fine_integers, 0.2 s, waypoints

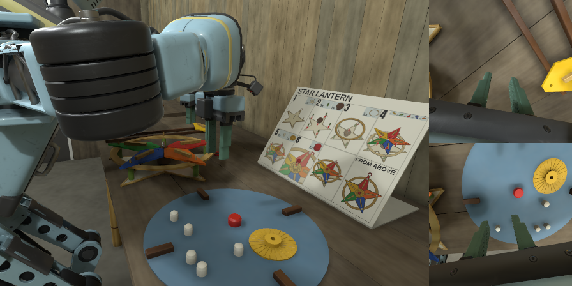R 427 -335 155, 0 -1 -100, 21 -98 1, 38. L 558 264 84, -1 0 -100, 73 69 -1, 31. Base. Camera 214 -819 338, 37 88 -30, 92 -38 3
42704,-33477,15479,31151,3342,-47,3802,55806,26413,8382,-12425,-28811,81,3074,0,0,0

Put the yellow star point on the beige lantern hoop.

42719,-33475,15460,31150,3344,-51,3802,59575,31209,7965,-15975,-27014,-52,3074,-16,-11,2
